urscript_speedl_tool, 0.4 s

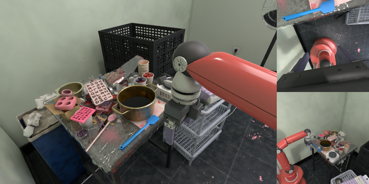R 106 350 297, 0 100 0, 68 0 74, 94. Camera 445, -3 57 82, 100 5 0

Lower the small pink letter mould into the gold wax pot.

speedl(in_tool([0.164, -0.083, -0.049, 0.02, 0.12, -0.17]), a=5)
rq_move(37)
